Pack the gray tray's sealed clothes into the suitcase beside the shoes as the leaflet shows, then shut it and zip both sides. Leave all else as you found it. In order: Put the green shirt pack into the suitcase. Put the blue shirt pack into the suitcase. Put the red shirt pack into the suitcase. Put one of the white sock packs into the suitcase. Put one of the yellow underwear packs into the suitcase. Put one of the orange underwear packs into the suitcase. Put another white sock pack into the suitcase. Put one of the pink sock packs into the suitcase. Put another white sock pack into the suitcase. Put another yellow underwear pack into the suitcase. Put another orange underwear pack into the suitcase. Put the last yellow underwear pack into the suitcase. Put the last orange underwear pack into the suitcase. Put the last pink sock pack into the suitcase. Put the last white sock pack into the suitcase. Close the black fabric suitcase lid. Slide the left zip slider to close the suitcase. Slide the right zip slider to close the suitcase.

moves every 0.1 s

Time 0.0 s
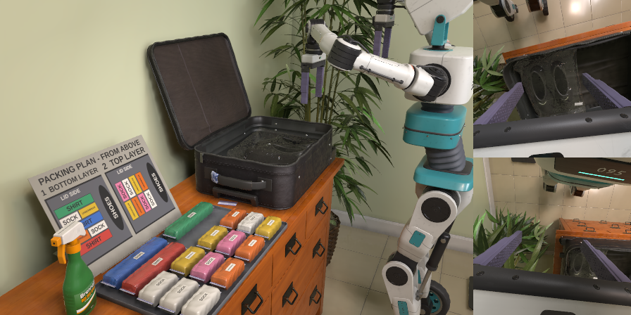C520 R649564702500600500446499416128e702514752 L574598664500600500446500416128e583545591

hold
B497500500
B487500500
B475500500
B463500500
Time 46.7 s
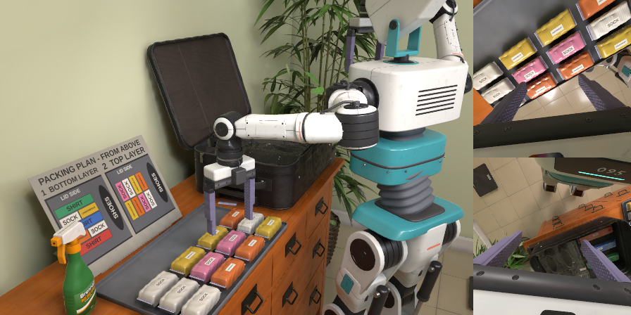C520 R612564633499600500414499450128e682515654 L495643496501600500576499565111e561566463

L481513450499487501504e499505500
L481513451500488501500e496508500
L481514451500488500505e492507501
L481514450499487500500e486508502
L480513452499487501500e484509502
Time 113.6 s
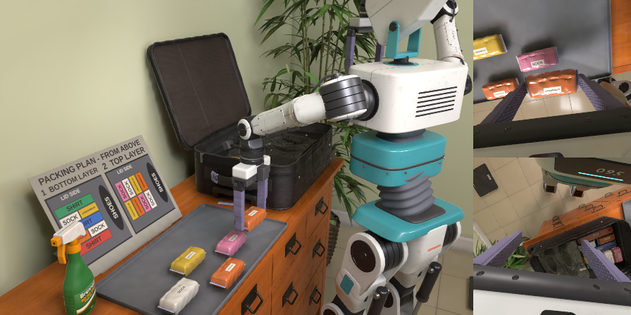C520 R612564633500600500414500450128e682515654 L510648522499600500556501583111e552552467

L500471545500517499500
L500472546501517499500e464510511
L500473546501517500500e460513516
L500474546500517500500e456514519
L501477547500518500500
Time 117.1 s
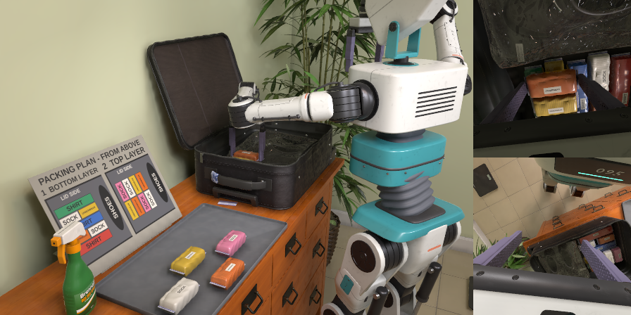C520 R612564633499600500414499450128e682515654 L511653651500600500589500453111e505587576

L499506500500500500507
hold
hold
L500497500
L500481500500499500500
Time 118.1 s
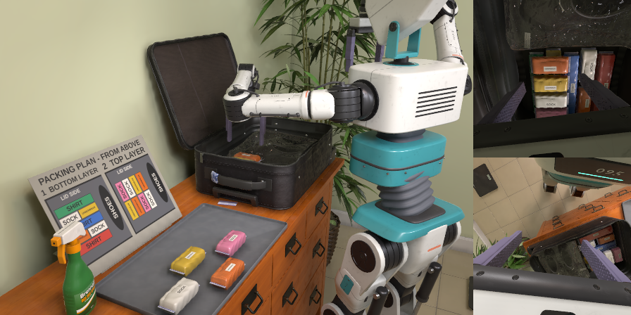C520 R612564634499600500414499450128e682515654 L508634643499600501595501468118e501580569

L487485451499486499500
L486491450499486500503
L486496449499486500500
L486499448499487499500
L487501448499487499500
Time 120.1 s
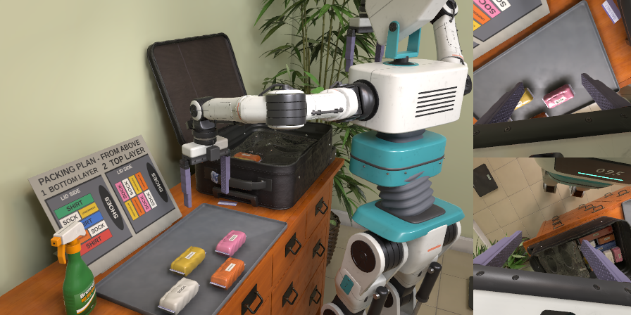C520 R612564633499600500414499450128e682515654 L478642533501600501574499567124e527560478

L487517451499487501500
L487517452500487500500e512502492
L487517452500486500500
L487517453500486501500
L489514458499488501500
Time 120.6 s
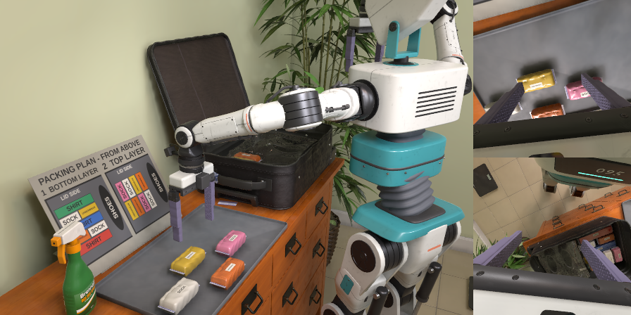C520 R612564633499600500414499450128e682515654 L470652506500600501554499584124e533559474

L491511467499491500500
L494506482499495500500
L498502495
L500500500
hold
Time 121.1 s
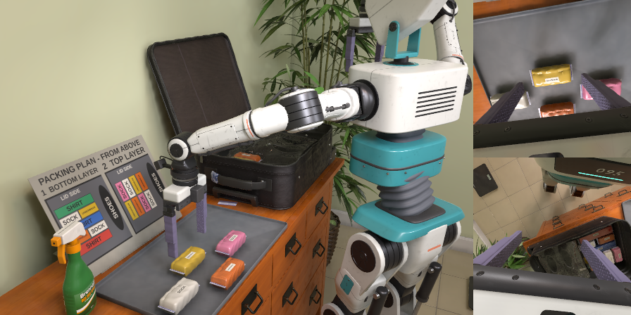C520 R612564633499600500414499450128e682515654 L468655497500600500547500589124e533560474

L500502500
L500511500
L500520501e496509501
L500523501e494510502
L500522500
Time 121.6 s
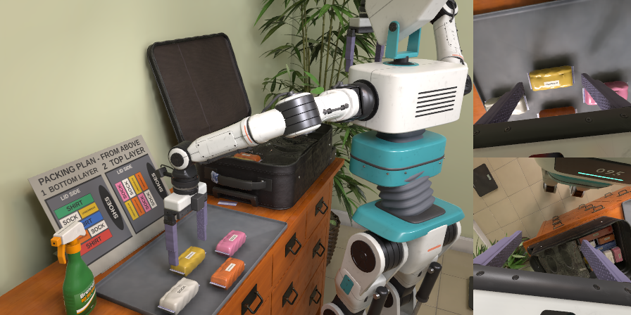C520 R612564633499600500414499450128e682515654 L468661497500600500547500588124e531563474

L500520500
L500517500
L500510500
hold
hold
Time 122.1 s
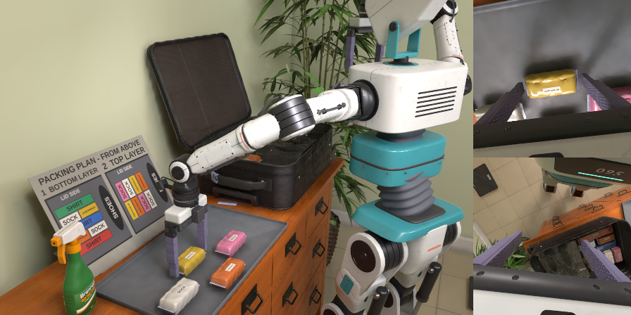C520 R612564633499600500414499450128e682515654 L468669497500600500547500588124e529564476

L500499500500500500460
L500500500500500500460
L500500499500500500460
hold
L500500500500500500460
L500500500500500500490
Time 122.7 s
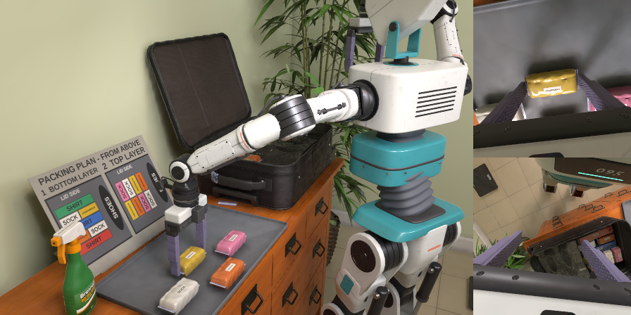C520 R612564633499600500414499450128e682515654 L468669497500600500547500588111e529564476

L500497500500500500490
L500482500500500500490
L501466502
L507460512500504500500e514490493
L512464523500508500500
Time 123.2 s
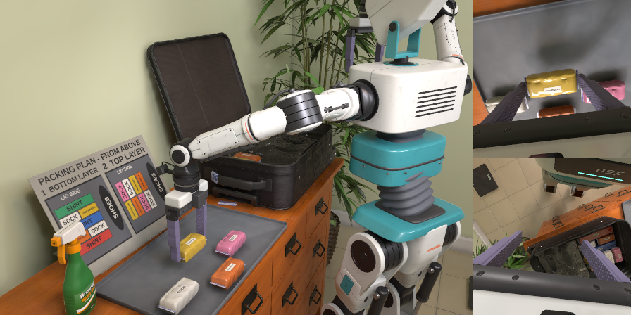C520 R612564633500600500414500450128e682515654 L469657499500600500549500587111e533560473

L515472532500512500500
L517479536500516499500
L518481538501517499500
L519482538501518499500e499499501
L519482538500518499500e496501502
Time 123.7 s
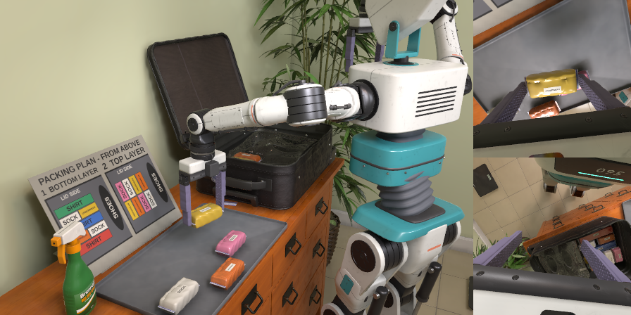C520 R612564633500600500414500450128e682515654 L478644518499600500572501570111e535557473

L519482538500518499500e493503503
L518482538501517499500
L518482538501517500500
L519483538500518500500
L519483538500518499500
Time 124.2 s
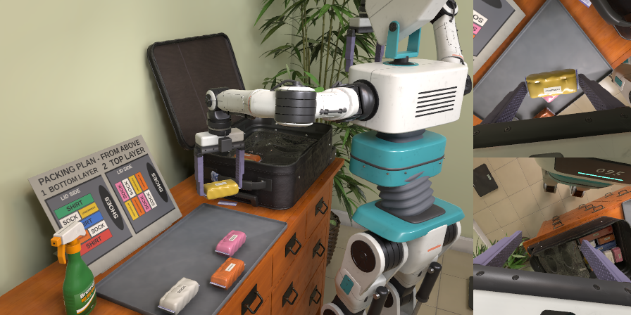C520 R612564633500600500414500450128e682515654 L489634539499600500591501541111e529558476

L519483538500518499500
L519483538500518499500
L519484538500517500500e474513519
L519486539501517500500e472515525
L519488540501518499500
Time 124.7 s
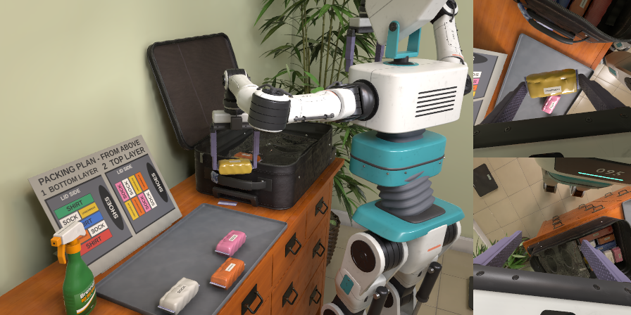C520 R612564633499600500414500450128e682515654 L499625560499600500600501509111e516563487

L520491540500518499500
L520494540500517500500
L521497541500517500500
L521499541500518500500
L521500541501518500500
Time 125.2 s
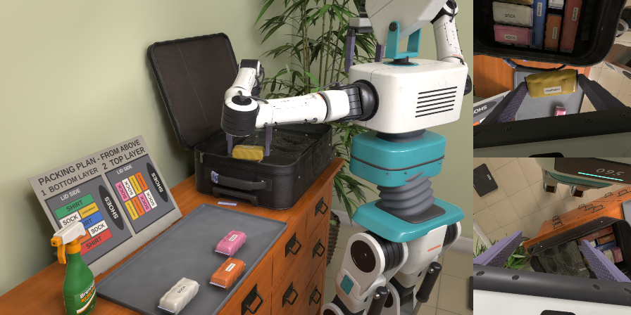C520 R612564633499600500414500450128e682515654 L511622582500600499597500475111e500572510

L520504540501518500500
L519510537500516500500e489512544
L515525529500510500500
L509538519
L504541508
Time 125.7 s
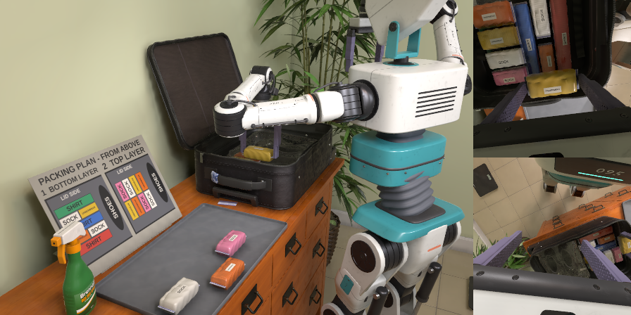C520 R612564634499600500414500450128e682515654 L520633600499600499588500453111e495580531

L501535501
L500520499
L500506499
hold
L500500500
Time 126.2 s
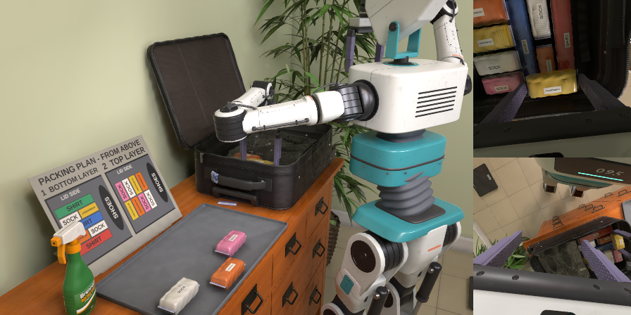C520 R612564633499600500414499450128e682515654 L520642600500600500589500454111e496583529

L500502500
L499509499
L499518498
L500523499
L500522500
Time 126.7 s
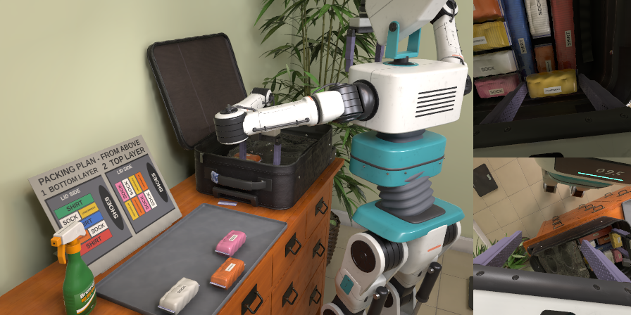C520 R612564633499600500414499450128e682515654 L520649599500600500589500454111e496585529

L500517500
L500512500500500500510
L500506500500500500507
hold
hold
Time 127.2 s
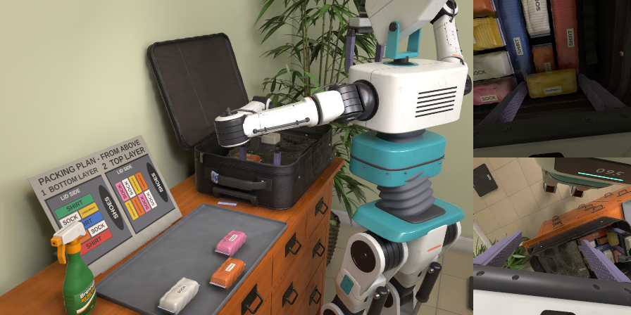C520 R612564633499600500414499450128e682515654 L520655599500600500589500454111e497586528

hold
hold
L500497500
L500481500
L500463500
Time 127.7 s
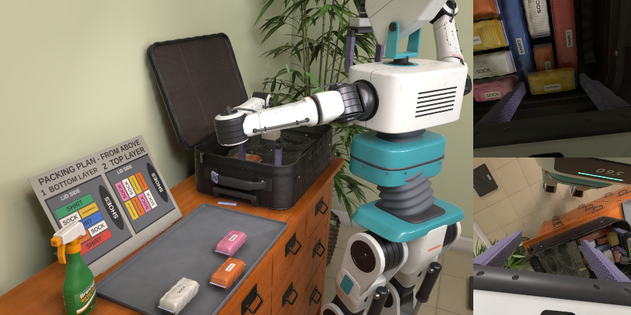C520 R612564633499600500414500450128e682515654 L520649599500600500589500454118e497585528

L500452500
L499450497
L497457485500497499500
L494468470500492499500
L492482459500487500500
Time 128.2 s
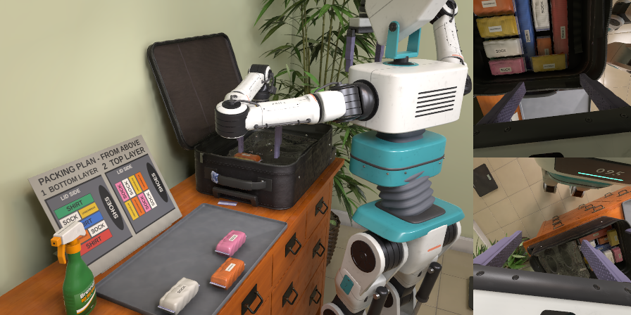C520 R612564633499600500414499450128e682515654 L518627591500600501592500461118e497577523

L490493454499484500503
L490499453499482500500
L490501452499482500500
L490502452500482500500e538477445
L490505452500482499500
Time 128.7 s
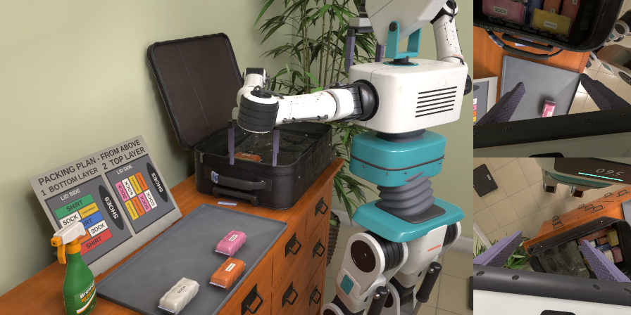C520 R612564633499600500414499450128e682515654 L513627567500600500600500491121e511565492

L490508453500482499500
L490510453499482500500
L491512454499481500500
L491514454499482500500
L490516455500482501500e540494482
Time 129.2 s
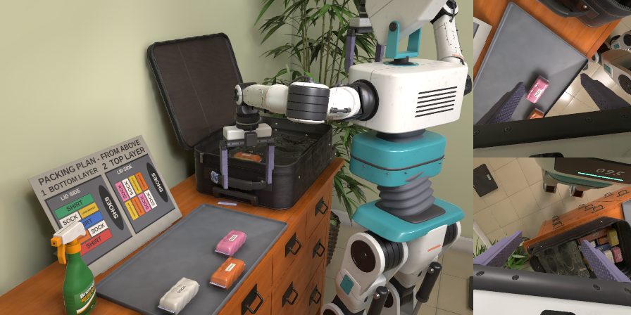C520 R612564633499600500414499450128e682515654 L507634539500600500596500529121e536555473

L490517455500482501503
L490517455500482500500
L491516455499482500500
L491516456499482500500
L491517456499482500500e519502495
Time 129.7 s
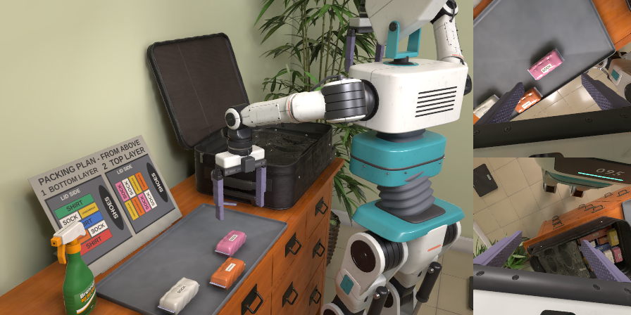C520 R612564633499600500414499450128e682515654 L502643514501600500580499560124e554553467

L490517455500482500500e518505495
L490517455500482501500e516504496
L490517455499482501500e511505497
L491516456499482500500e505507498
L492515461499484500500e504507498
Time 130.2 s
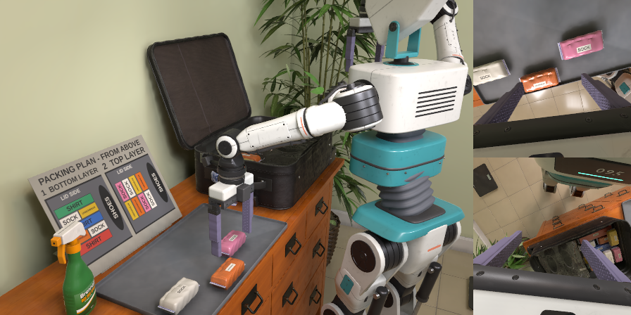C520 R612564633499600500414499450128e682515654 L496652490501600501555499584124e561556464

L493512468499487500500
L496507481499492501500
hold
hold
hold
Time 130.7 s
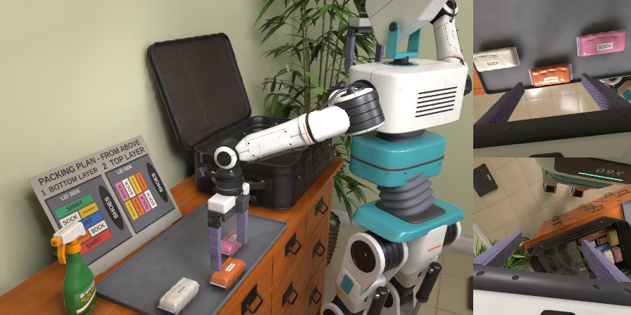C520 R612564633499600500414499450128e682515654 L495655483500600500547500589124e561558464

L499510500e492496502
L498521500e486495503
L498524500e483495504
L499522500e483493505
L500519500e484494505
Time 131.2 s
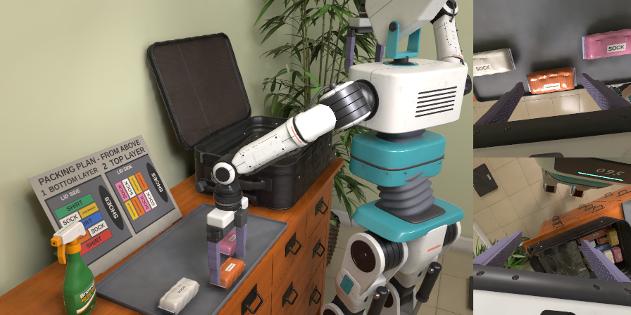C520 R612564633499600500414499450128e682515654 L494666483500600500547500588124e554555466

L501517500e485495505
L500510500e489496504
L500503500
hold
L500499500500500500460
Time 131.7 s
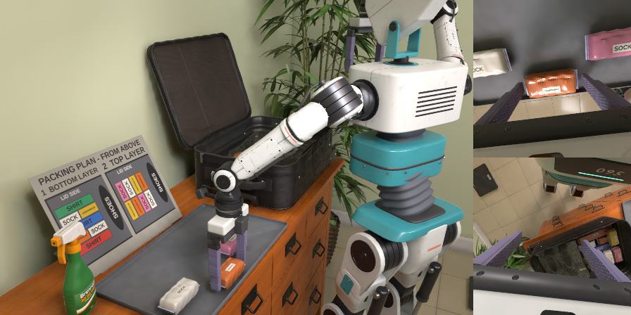C520 R612564633499600500414499450128e682515654 L494669483500600500547500588124e550554467

L500500500500500500460
L500500500500500500460
hold
hold
L500500500500500500490
L500497500500500500490
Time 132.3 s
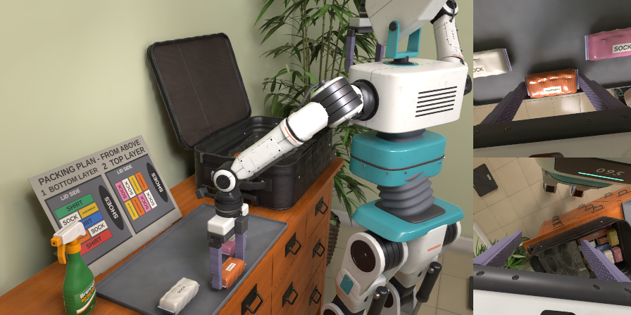C520 R612564633499600500414499450128e682515654 L494669483500600500547501588111e550554467

L500481500500500500490
L501464502500501500500
L504459516500504499500e514482502
L507463531501509499500
L510471541500514500500
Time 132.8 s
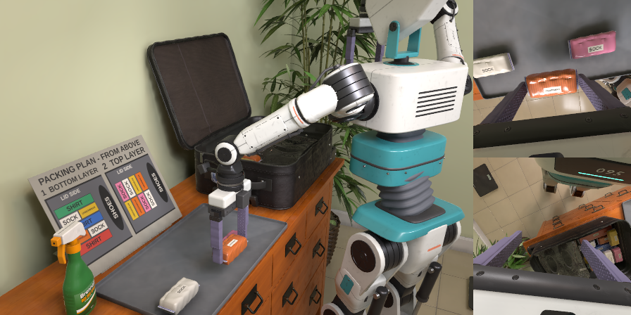C520 R612564633500600500414500450128e682515654 L496653490500600500553500585111e556546468

L512477547500517500500
L512480549501518499500
L511481549501518499500e492498503
L511481549501519500500
L512480549501519500500
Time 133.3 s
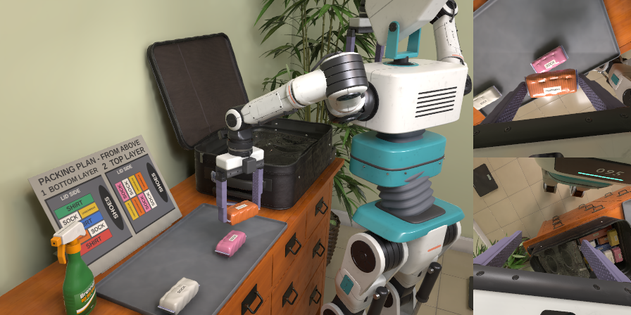C520 R612564633500600500414500450128e682515654 L502641516499600499578501562111e553541471

L512480549501519499500
L512480549500518499500
L512481549500518500500
L512482549501519500500e464513511
L512483550501519499500
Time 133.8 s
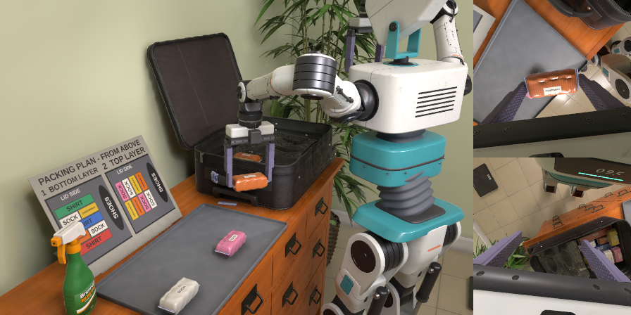C520 R612564633499600500414500450128e682515654 L509630543499600499595501531111e538543476

L512485550501518499500
L512488551501518499500
L512491551501518500500
L511495549500517500500
L510498546500516500500
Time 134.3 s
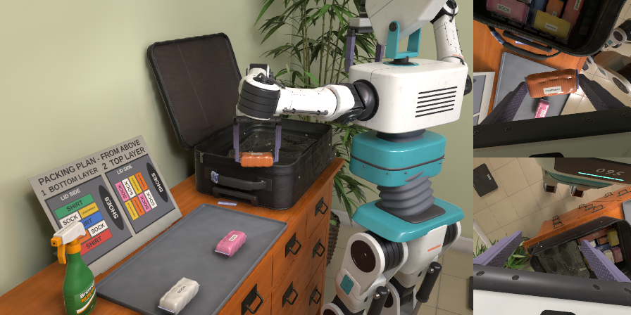C520 R612564633499600500414500450128e682515654 L516624570500600500600500497111e509561496

L511500546501516499500e463561563
L512500548501517500500e474553570
L513502551500518501500e482535571
L514507552500519500500e490516564
L512515549501516500500e495504549
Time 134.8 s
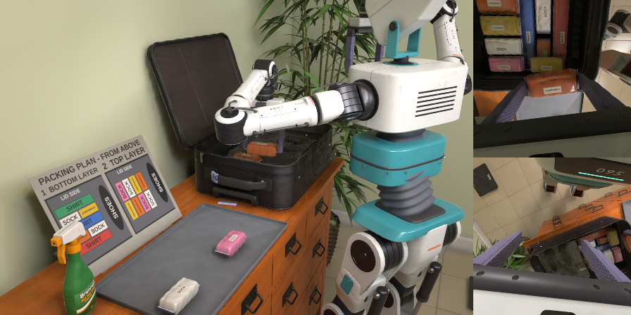C520 R612564633499600500414500450128e682515654 L523625597500600499593499464111e496584533

L511526544501512500500e498500537
L508534533501507500500e501505525
L505538520
L503531509
L501515502
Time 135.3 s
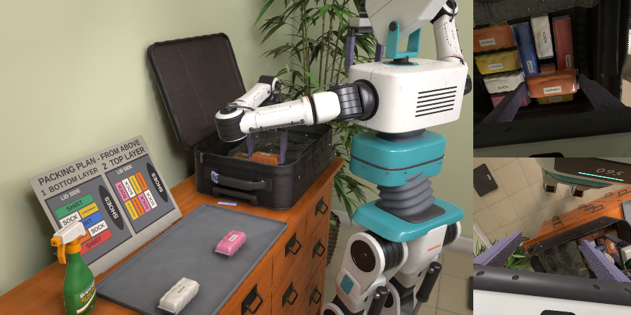C520 R612564633499600500414500450128e682515654 L527641612500600499589500454111e496588546

hold
hold
hold
L500510499
L499520498
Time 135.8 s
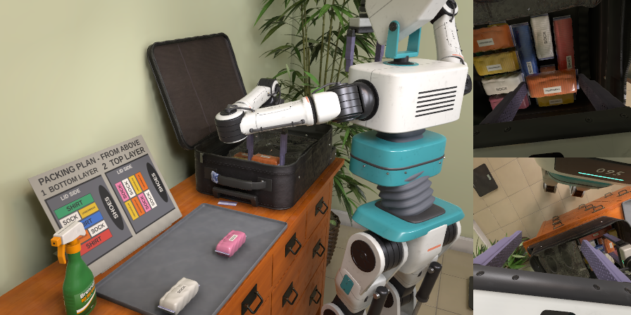C520 R612564633499600500414499450128e682515654 L527644612500600500589500454111e497589545

L499523498
L500522499
L500518500
L500512501501501500510
L500506501500501500507
